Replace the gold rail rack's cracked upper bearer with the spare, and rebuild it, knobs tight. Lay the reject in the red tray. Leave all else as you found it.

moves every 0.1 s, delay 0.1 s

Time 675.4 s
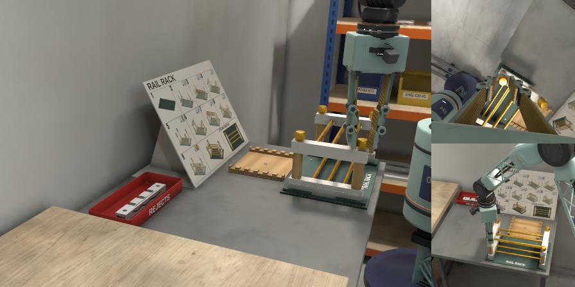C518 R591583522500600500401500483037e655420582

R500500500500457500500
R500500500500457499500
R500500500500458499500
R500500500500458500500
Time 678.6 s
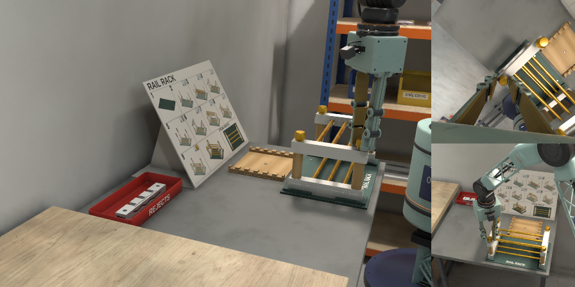C518 R591583522500600500470500595027e655420581

hold
hold
hold
hold
R500500500500517500500
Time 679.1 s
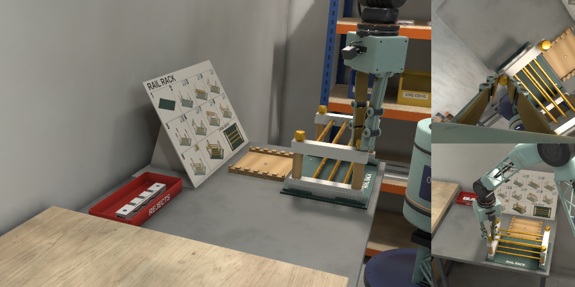C518 R591583522500600500469500595027e655420581

R500500500500534500500
R500500500500542500500
R500500500500542500500
R500500500500542500500
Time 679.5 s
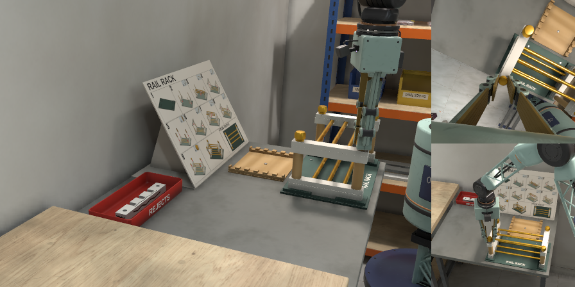C518 R591583522500600500524500597027e655420581

R500500500500542500500
R500500500500542500500
R500500500500543500500
R500500500500542500500
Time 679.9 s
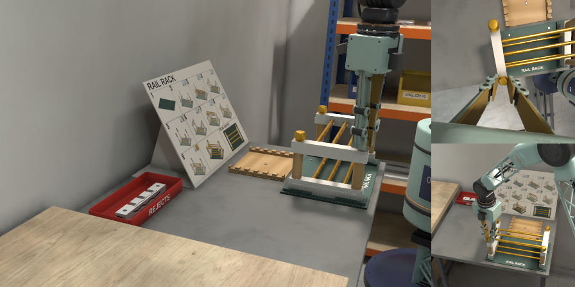C518 R591584522500600500576500565027e655420581

R500500500500542500500
R500500500500542500500
R500500500500542500500
R500500500500542500500
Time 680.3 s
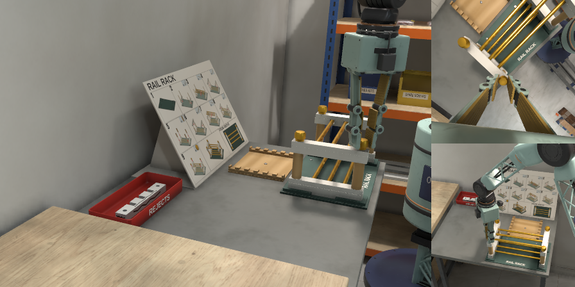C518 R591584522500600500600500509027e655420581

R500500500500542500500
R500500500500542500500
R500500500500542500500
R500500500500543500500
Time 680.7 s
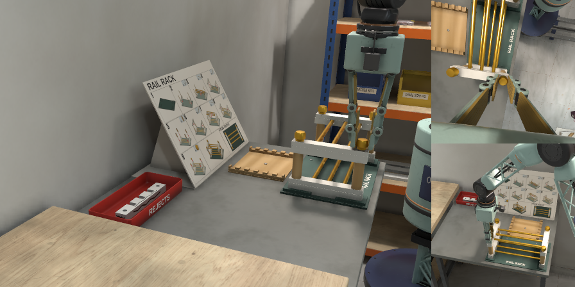C518 R591584522500600500586500450027e655420581

R500500500500542500500
R500500500500542500500
R500500500500542500500
R500500500500542500500
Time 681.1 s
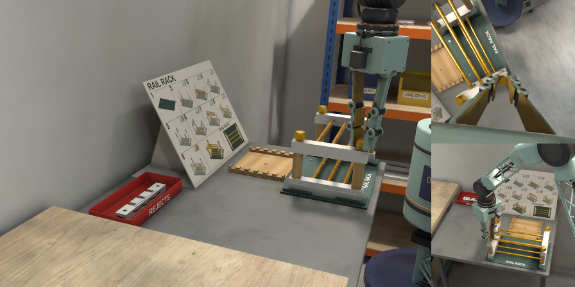C518 R591584522500600500541500409027e655420581

R500500500500542500500
R500500500500542500500
R500500500500543500500
R500500500500542500500
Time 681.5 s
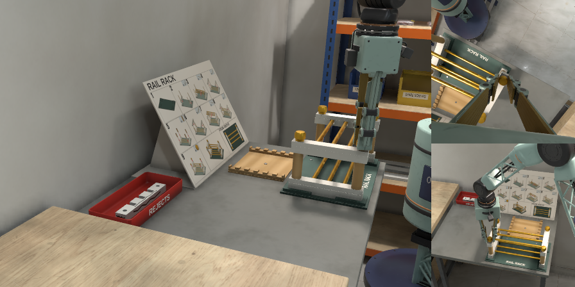C518 R591584522500600500480500402027e655420582

R500500500500542500500
R500500500500542500500
R500500500500542500500
R500500500500542500500
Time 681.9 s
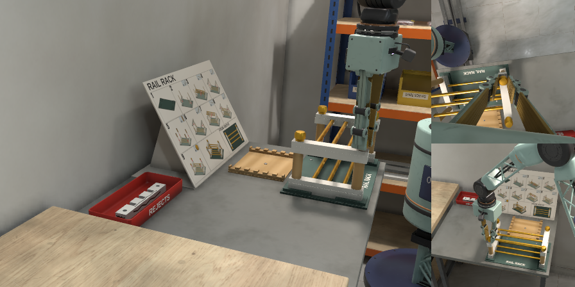C518 R591584522500600500427500432027e655420582

R500500500500542500500
R500500500500542500500
R500500500500542500500
R500500500500542500500
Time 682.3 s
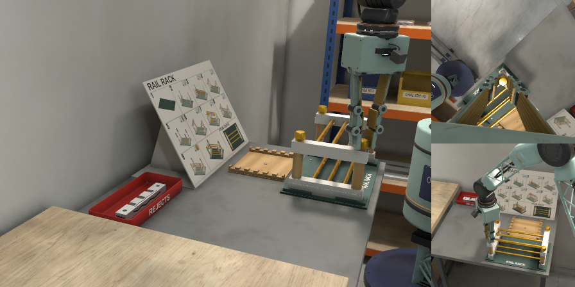C518 R591584522500600500401500487027e655420582

R500500500500538500510
R500500500500523500500
R500500500500508500500
hold
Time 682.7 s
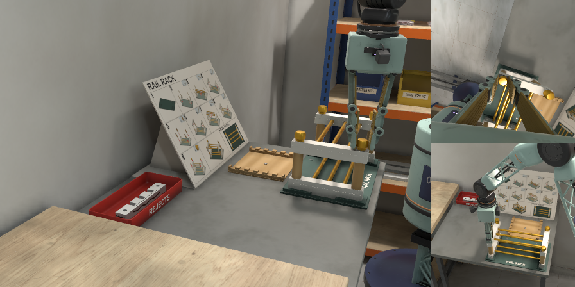C518 R591584522500600500403500523037e655420582

hold
hold
hold
R500500500500483500500
R500500500500466500500
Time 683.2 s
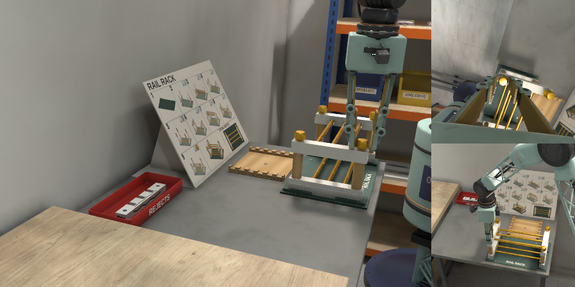C518 R591584522500600500401500514037e655420582

R500500500500458500500
R500500500500457500500
R500500500500457500500
R500500500500458500500
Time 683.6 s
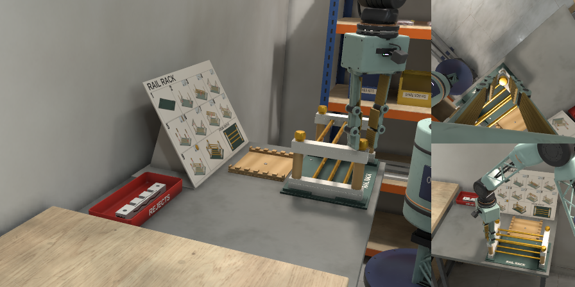C518 R591584522500600500411500454037e655420582

R500500500500458500500
R500500500500458500500
R500500500501458500500
R500500500501458500500
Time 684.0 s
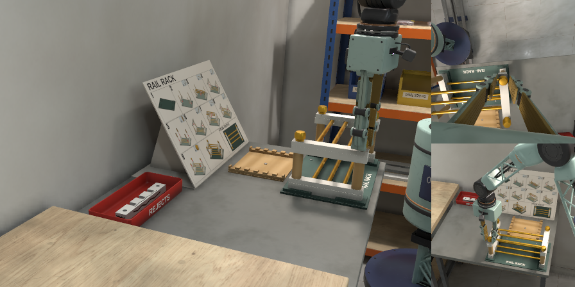C518 R591584522500600500455500411037e655420581

R500500500500458500500
R500500501500458500500
R500500500500458500500
R500501500500458500500
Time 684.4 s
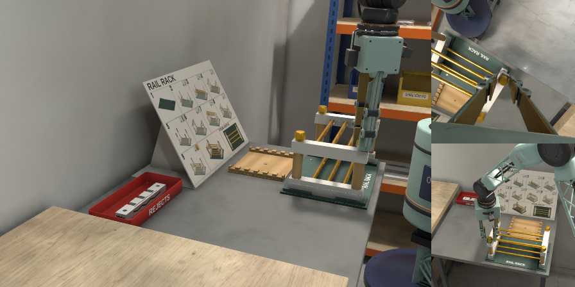C518 R591584522500600500515500401037e655420581

R499500500500458500500
R500500500500458500500
R500500500500458500500
R500500500500458500500
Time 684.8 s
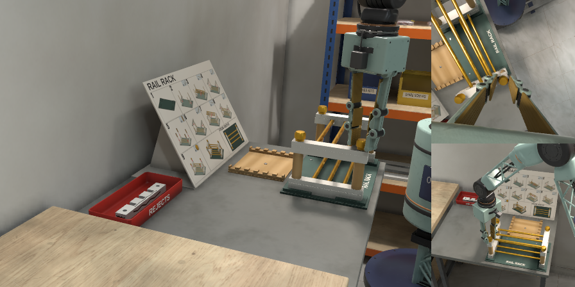C518 R591584522500600500570500428037e655420582

R500500500500458500500
R500500500500458500500
R500500500500458500500
R500500500500458500500
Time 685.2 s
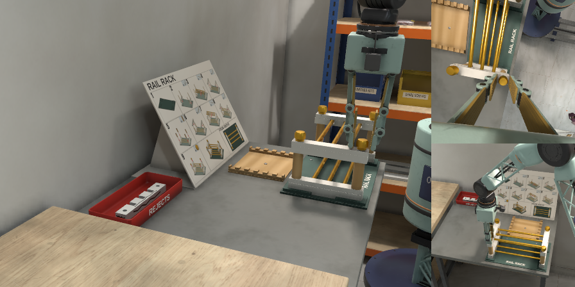C518 R591584522500600500598500482037e655420582

R500500500500458500500
R500500500500458500500
R500500500500458500500
R500500500500458500500
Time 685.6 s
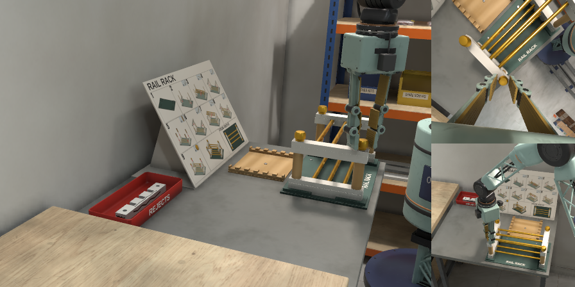C518 R591584522500600500591500542037e655420582

R500500500500458500500
R500500500500458500500
R500500500500458500500
R500500500500458500500
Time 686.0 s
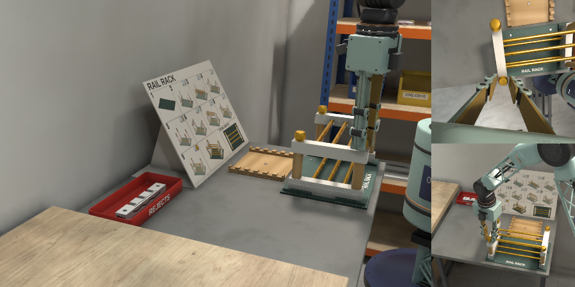C518 R591584522500600500556500583037e654420581

R500500500500458500500
R500500500500458500500
R500500500500458500500
R500500500500463500478
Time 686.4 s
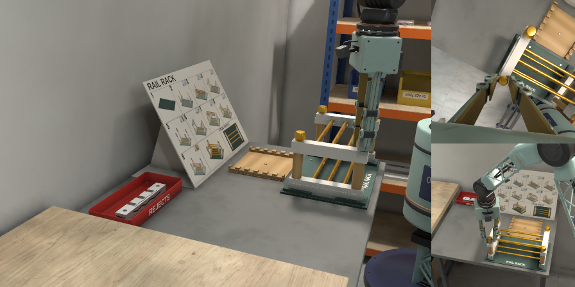C518 R591584522500600500497500600037e654420581

R500500500500477500500
hold
R500500500500499500500
hold
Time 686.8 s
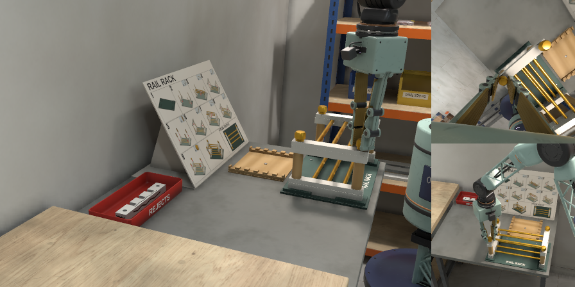C518 R591584522500600500469500595027e654420581

hold
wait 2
R500500500500518500500
R500500500500535500500
R500500500500542500500
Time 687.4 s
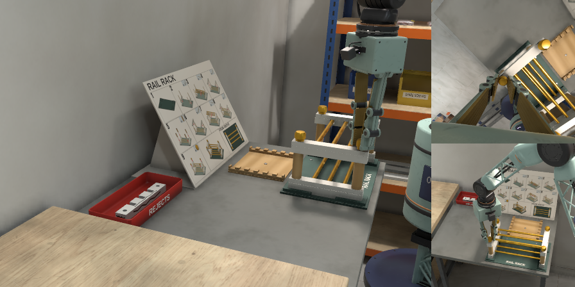C518 R591584522500600500478500598027e654420581

R500500500500542500500
R500500500500542500500
R500500500500542500500
R500500500500542500500
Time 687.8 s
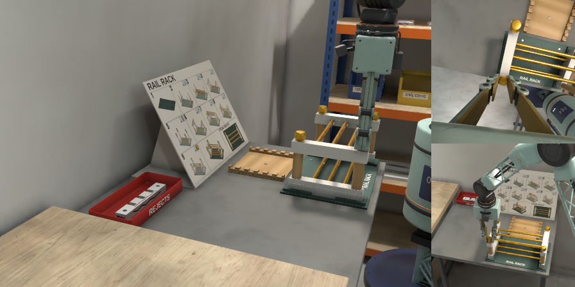C518 R591584522500600500545500589027e654420581

R500500500500542500500
R500500500500542500500
R500500500500542500500
R500500500501542500500
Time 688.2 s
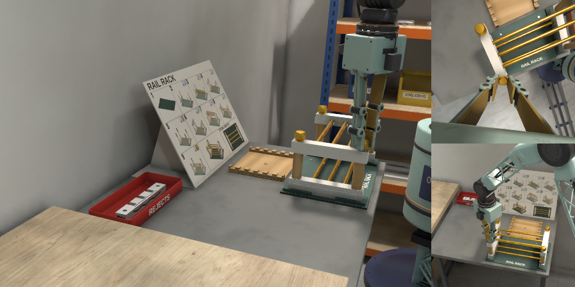C518 R591584522500600500585500553027e655420582

R500500500501542500500
R500500500500543500500
R500500500500542500500
R500500500500542500500
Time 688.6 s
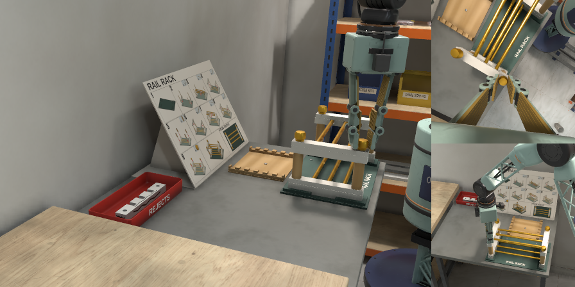C518 R591584522500600500600500493026e655420581

R499500500500542500500
R500500500500542500500
R500500500500542500500
R500500500500542500500
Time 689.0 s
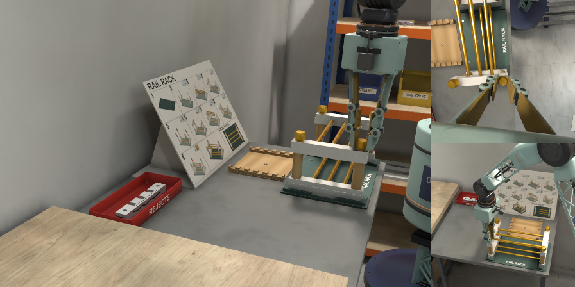C518 R591584522500600500572500431026e654420581

R500500500500543500500
R500500500500542500500
R500500500500542500500
R500500500500542500500
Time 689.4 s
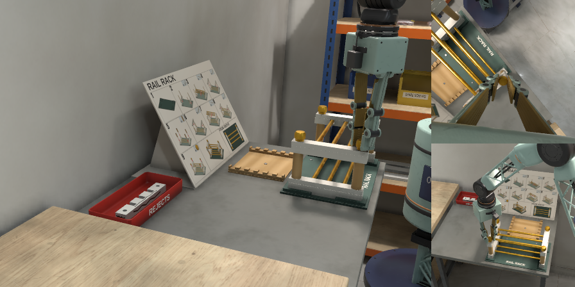C518 R591584522500600500519500402026e654420581

R500500500500542500500
R500500500500542500500
R500500500500542500500
R500500500500542500500
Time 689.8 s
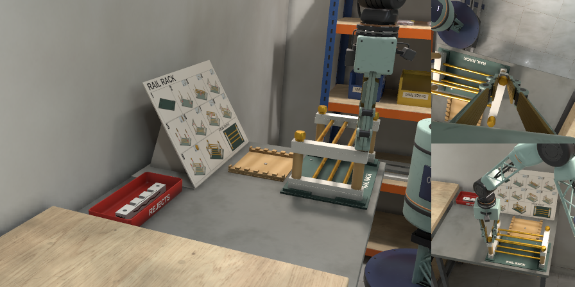C518 R591584522500600500458500409026e654420581

R500500500500543500500
R500500500500542500500
R500500501500542500500
R500500501500542500500
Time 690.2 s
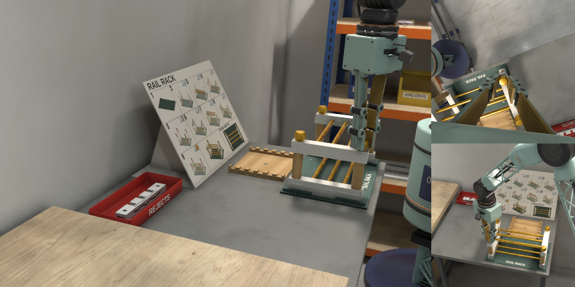C518 R591584522500600500413500450026e655420581

R500500500500542500500
R500500500501542500500
R500500500501537500510
R500500500500522500500
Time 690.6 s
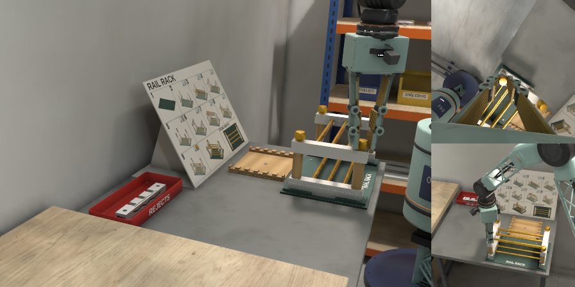C518 R591584522500600500400500509026e654420581

R500500500500509500500
hold
hold
hold
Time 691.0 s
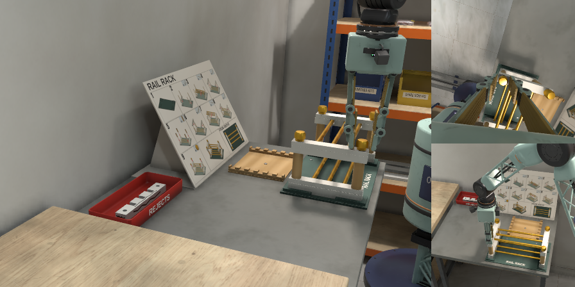C518 R591584522500600500403500523037e654420581

hold
R500500500500482500500
R500500500500465500500
R500500500500458500500
R500500500500458500500
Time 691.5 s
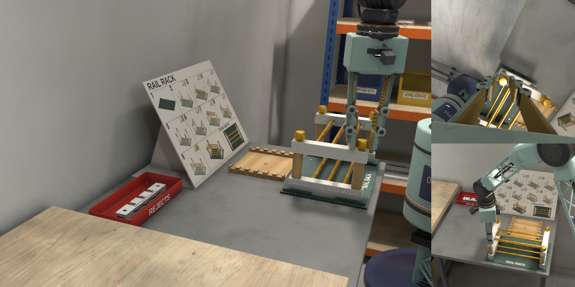C518 R591584522500600500400500491037e655420581

R500500500500458500500
R500500500500458500500
R500500500500458500500
R500500500500457500500
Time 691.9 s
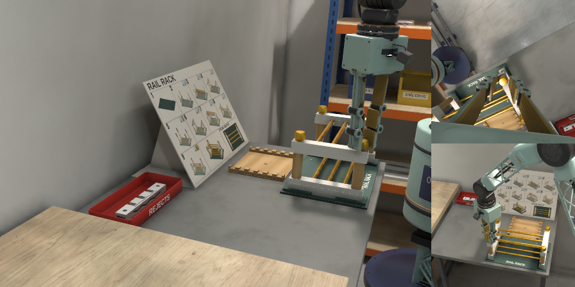C518 R591584522500600500419500441037e655420581

R500500500500457500500
R500500500500458500500
R500500500500458499500
R500500500500458499500
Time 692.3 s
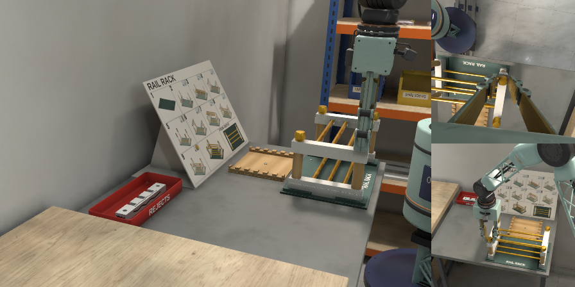C518 R591584522500600500477500403037e655420581

R499501500500458500500
R500500500500458500500
R500500500500458500500
R500500500500458500500
